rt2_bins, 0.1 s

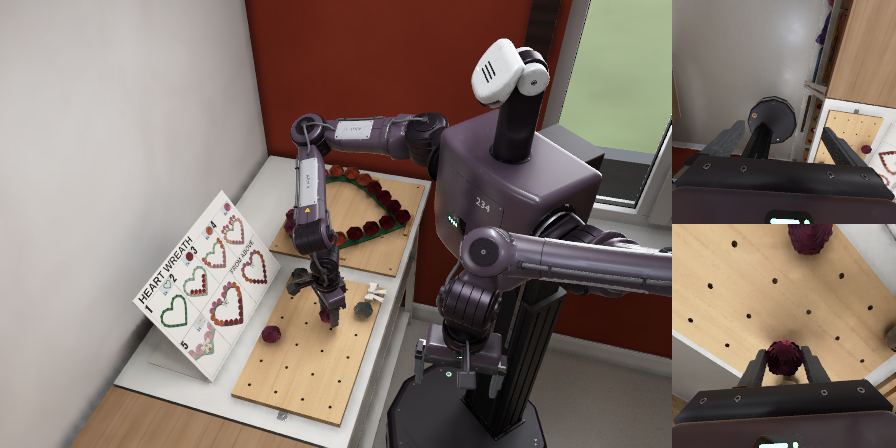R 368 -211 56, 0 0 -100, -5 -100 0, 49. L 372 257 384, 0 0 -100, 72 -70 0, 110. Base. Camera 768 614 1213, -34 -65 -67, -87 50 -4

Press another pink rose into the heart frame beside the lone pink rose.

0 122 114 135 128 128 128 175 128 128 128 128 128 128 0 128 128 128
